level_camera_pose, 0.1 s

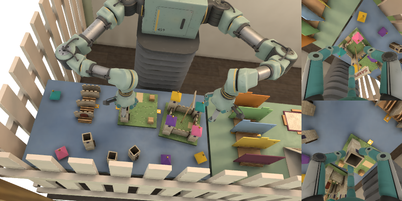R -12 988 494, 0 100 -5, 5 5 100, 42, tips 0 -25 144, 28 12 145, -28 12 146. L 366 841 431, 0 100 0, -43 0 -90, 68, tips 0 42 147, 36 -21 147, -36 -21 147. Base. Camera 1129, 10 87 48, 99 -11 0
R497747373500600495505505600042t500500500i500500500m500500500 L591710358500600500457500410068t500500500i500500500m500500500 B500500500

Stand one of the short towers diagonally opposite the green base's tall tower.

R497745373500600495505505600054t500491502i504504501m496504500 L591710358500600500457501410069t500500499i501500500m499500500
